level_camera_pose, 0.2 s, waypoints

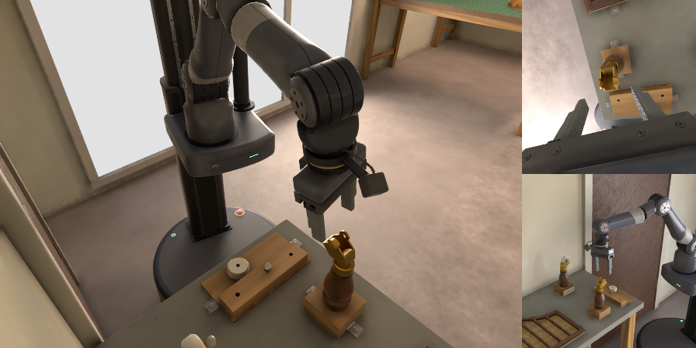R 111 398 390, 17 98 6, -69 16 -71, 68. Base. Camera 644, -1 62 78, 100 1 0
R528600348517598506431516429068 B500500500

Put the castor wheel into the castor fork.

R521602353542590510444534425068
